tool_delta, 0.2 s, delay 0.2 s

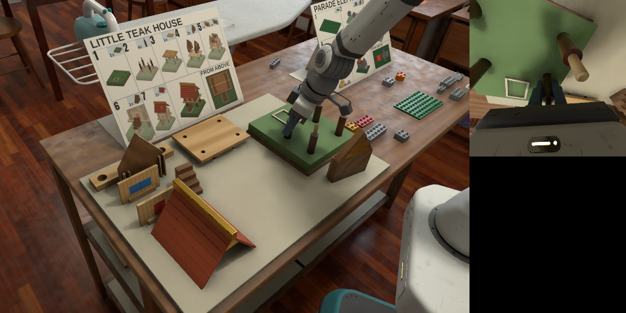R 172 572 783, -30 94 14, -43 0 -90, 19. Base. Camera 651, 3 66 75, 100 -5 0

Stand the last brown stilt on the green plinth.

R500500500500501500515 B500500500
